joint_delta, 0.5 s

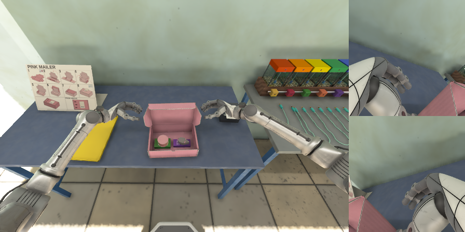R joints 32 51 -43 94 102 -25 29, 669 -163 165, -10 90 -42, 100 9 -4, 48, tips 13 19 134, 25 83 135, 7 83 135, -11 84 131. L joints 17 35 -14 99 78 -45 36, 656 190 166, -2 -91 -42, -100 0 4, 49, tips 13 -18 134, 25 -83 136, 6 -84 136, -11 -84 131. Torso joints 832. Base. Head 0 48. Camera 135 0 729, 67 0 -74, 0 -100 0

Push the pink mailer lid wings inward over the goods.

R505503475520465526541496t500505499i500497500m500498500r500496500 L496492491515475505521495t501494500i500504500m500502500r500504500 B500500500 E501500
